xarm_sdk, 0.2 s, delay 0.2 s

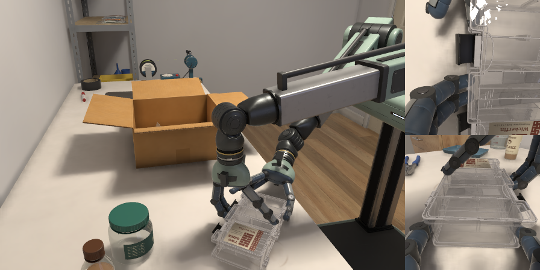R 582 224 27, 59 71 -37, 79 -61 8, 113, tips 0 -56 151, 12 92 137, -12 56 150. L 682 256 40, -6 5 -100, -76 64 7, 90, tips 0 102 128, 12 -5 145, -12 -5 145. Camera 879 847 528, -19 -89 -41, -98 21 0
right.set_servo_cartesian([581.6, 223.8, 26.9, 167.1, -67.7, 64.1])
right.set_gripper_position(762)
right.move_thumb(0.0, -56.0, 150.8)
right.move_index(11.5, 92.1, 137.2)
right.move_middle(-11.5, 56.3, 150.2)
left.set_servo_cartesian([681.7, 255.5, 40.4, 175.9, 0.0, -130.2])
left.set_gripper_position(606)
left.move_thumb(0.0, 101.9, 128.3)
left.move_index(11.5, -5.1, 144.8)
left.move_middle(-11.5, -5.0, 144.8)

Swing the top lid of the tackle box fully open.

right.set_servo_cartesian([582.2, 223.1, 23.4, 167.6, -67.4, 63.6])
right.set_gripper_position(662)
right.move_thumb(0.0, -44.7, 152.2)
right.move_index(11.5, 92.2, 137.1)
right.move_middle(-11.5, 37.6, 151.2)
left.set_servo_cartesian([680.8, 256.5, 54.9, 187.0, -0.3, -130.2])
left.set_gripper_position(548)
left.move_thumb(0.0, 96.5, 132.7)
left.move_index(11.5, -0.8, 142.6)
left.move_middle(-11.5, -1.4, 142.5)
